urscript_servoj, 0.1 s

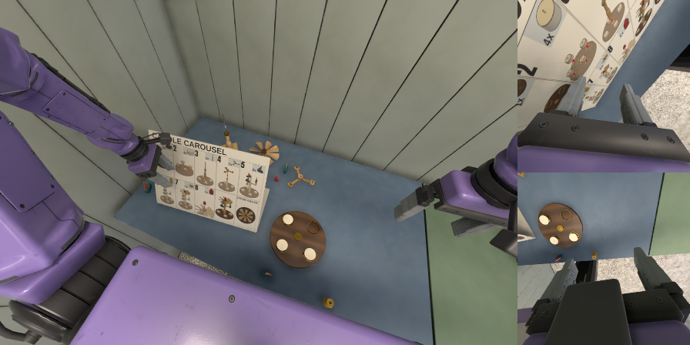R joints 151 74 56 134 -21 -121 98, 337 -258 354, 0 0 -100, 0 -100 0, 94. L joints 161 14 -36 127 38 -42 62, 353 399 195, 10 -24 -97, -93 -38 -1, 56. Torso joints 825. Base. Head 17 56. Camera 118 21 709, 54 16 -83, 29 -96 0
servoj([2.6365, 1.2965, 0.9707, 2.3338, -0.3591, -2.1153, 1.7126]) # right
rq_move(0) # right
servoj([2.8037, 0.2388, -0.6199, 2.2235, 0.6557, -0.7291, 1.0898]) # left
rq_move(104) # left
set_torso([0.825])
set_base([0.000, 0.000, 0.0000])
set_head([0.2964, 0.9768])

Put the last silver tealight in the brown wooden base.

servoj([2.6366, 1.2947, 0.9709, 2.3339, -0.3588, -2.1149, 1.7136]) # right
servoj([2.7885, 0.2909, -0.7331, 2.1481, 0.7321, -0.7450, 1.2083]) # left
set_base([0.000, 0.000, 0.0001])
set_head([0.2975, 0.9768])
